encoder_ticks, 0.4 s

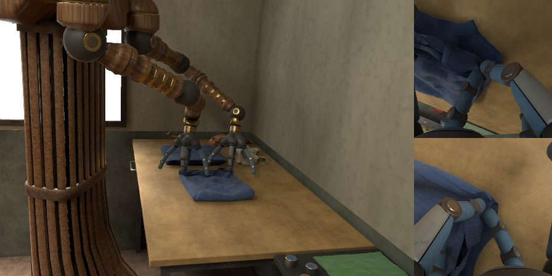R joints -47 67 -98 52 82 -94 14, 275 356 844, -1 -42 -91, 1 91 -42, 0, tips 0 -8 178, 115 0 177, 0 11 177, -115 0 177. L joints 86 78 -123 100 99 -54 -84, 490 452 845, 0 -43 -90, 2 90 -43, 0, tips 0 8 180, 116 0 177, 0 -11 180, -116 0 177. Torso joints 457. Base. Camera 669 -1361 1484, -16 95 -26, 98 18 7
1509,2810,930,2640,2984,980,2202,0,0,-8,178,115,0,177,0,11,177,-115,0,177,3024,2935,648,3186,3171,1435,1097,0,0,8,180,116,0,177,0,-11,180,-116,0,177,457,0,0,2048

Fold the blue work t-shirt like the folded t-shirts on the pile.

1502,2809,932,2630,2985,981,2199,0,0,0,174,115,0,177,0,0,171,-115,0,177,3027,2934,649,3181,3173,1432,1089,0,0,-4,173,115,0,177,0,6,170,-116,0,177,457,0,0,2048
